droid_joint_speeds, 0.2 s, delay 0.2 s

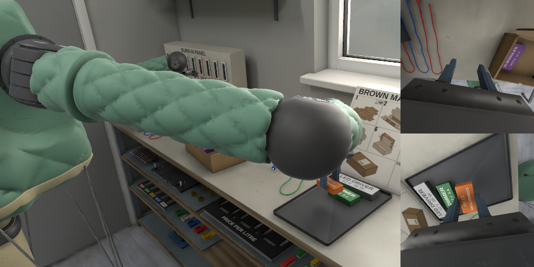R joints 68 72 -89 104 -102 72 -44, 680 -519 101, 0 0 -100, -98 22 0, 35. L joints 46 45 -51 106 62 -101 35, 739 261 153, 0 0 -100, -22 -98 0, 50. Torso joints 779. Base. Camera -112 -1029 699, 53 74 -41, 77 -62 -13

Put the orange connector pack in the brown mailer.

[-0.05, -0.25, 0.04, 0.25, -0.16, 0.13, 0.51, 0.71, 0.00, 0.00, 0.00, 0.01, 0.00, 0.00, 0.01, 0.54, 0.001, 0.000, 0.000, 0.00]
